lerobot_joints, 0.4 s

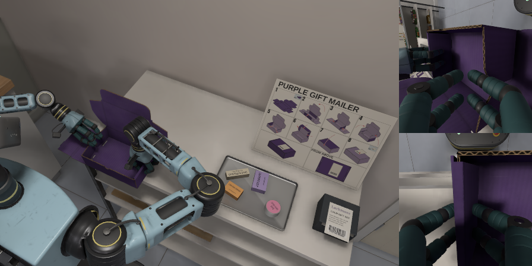R joints 77 35 -87 110 78 -89 -15, 414 -81 43, 1 0 -100, 0 100 0, 13, tips 19 -15 129, 19 15 129, -19 15 129, -19 -15 130. L joints 58 72 -75 113 128 -49 -73, 411 129 81, 1 -82 -57, 0 57 -82, 4, tips 19 10 131, 19 -10 131, -19 -10 131, -19 10 131. Torso joints 635. Base. Camera -44 -490 1029, 56 24 -80, 44 -90 3
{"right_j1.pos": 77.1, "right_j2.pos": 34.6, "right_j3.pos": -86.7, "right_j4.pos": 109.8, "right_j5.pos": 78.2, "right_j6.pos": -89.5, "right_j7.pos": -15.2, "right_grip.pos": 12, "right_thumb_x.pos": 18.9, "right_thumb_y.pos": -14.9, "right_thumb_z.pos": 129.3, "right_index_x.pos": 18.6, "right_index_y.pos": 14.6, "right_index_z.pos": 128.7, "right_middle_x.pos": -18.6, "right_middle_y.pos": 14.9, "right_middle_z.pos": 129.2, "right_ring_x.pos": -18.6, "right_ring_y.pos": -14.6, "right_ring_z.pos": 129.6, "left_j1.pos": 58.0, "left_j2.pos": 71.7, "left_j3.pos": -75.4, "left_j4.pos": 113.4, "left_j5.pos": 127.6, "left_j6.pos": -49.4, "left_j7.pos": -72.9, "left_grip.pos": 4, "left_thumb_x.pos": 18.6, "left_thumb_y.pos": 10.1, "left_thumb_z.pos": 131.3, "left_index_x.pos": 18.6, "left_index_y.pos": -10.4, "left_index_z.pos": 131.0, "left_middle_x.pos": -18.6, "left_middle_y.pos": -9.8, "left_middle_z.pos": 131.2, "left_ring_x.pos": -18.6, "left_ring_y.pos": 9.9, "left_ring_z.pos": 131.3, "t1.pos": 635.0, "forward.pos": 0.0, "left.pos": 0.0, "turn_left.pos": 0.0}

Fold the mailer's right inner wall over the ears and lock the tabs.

{"right_j1.pos": 73.4, "right_j2.pos": 42.7, "right_j3.pos": -82.5, "right_j4.pos": 113.7, "right_j5.pos": 81.0, "right_j6.pos": -80.9, "right_j7.pos": -20.5, "right_grip.pos": 0, "right_thumb_x.pos": 18.9, "right_thumb_y.pos": 1.1, "right_thumb_z.pos": 121.2, "right_index_x.pos": 18.6, "right_index_y.pos": -10.9, "right_index_z.pos": 115.6, "right_middle_x.pos": -18.6, "right_middle_y.pos": -10.6, "right_middle_z.pos": 116.1, "right_ring_x.pos": -18.6, "right_ring_y.pos": 12.9, "right_ring_z.pos": 114.3, "left_j1.pos": 57.2, "left_j2.pos": 71.7, "left_j3.pos": -75.6, "left_j4.pos": 113.3, "left_j5.pos": 128.2, "left_j6.pos": -48.8, "left_j7.pos": -74.0, "left_grip.pos": 12, "left_thumb_x.pos": 18.7, "left_thumb_y.pos": 19.5, "left_thumb_z.pos": 133.5, "left_index_x.pos": 18.6, "left_index_y.pos": -9.9, "left_index_z.pos": 130.7, "left_middle_x.pos": -18.6, "left_middle_y.pos": -10.1, "left_middle_z.pos": 131.3, "left_ring_x.pos": -18.6, "left_ring_y.pos": 14.9, "left_ring_z.pos": 132.2, "t1.pos": 634.4, "forward.pos": 0.0, "left.pos": -0.1, "turn_left.pos": 0.0}
